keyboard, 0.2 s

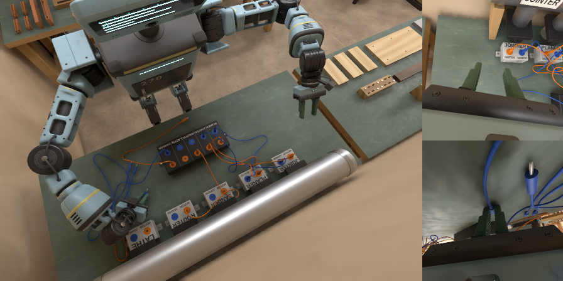R -272 920 123, 17 75 64, -97 0 26, 10. L 408 736 430, 18 79 -59, -96 0 -28, 44. Base. Camera 935, 2 92 39, 100 -2 0

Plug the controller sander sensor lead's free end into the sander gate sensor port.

R> r5 x10
